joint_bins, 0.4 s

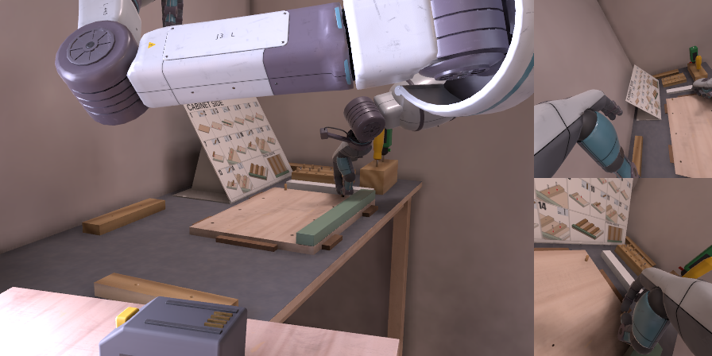R joints 102 47 -102 111 39 -82 106, 711 -206 874, 1 0 -100, 85 -52 1, 0, tips 20 46 132, 28 68 136, 9 56 79. L joints 96 47 -33 99 75 -99 11, 732 279 1313, 0 0 -100, -87 49 0, 119, tips 21 14 152, 30 -130 154, 6 -130 154. Torso joints 485. Base. Camera -449 855 1259, 80 -56 -21, -57 -82 0

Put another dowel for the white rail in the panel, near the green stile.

130 129 130 130 131 126 126 0 123 111 137 126 145 138 128 128 128 128 129 128 129 128 128 128 255 128 128 128 128 128 128 128 128 128 128 128 128 128
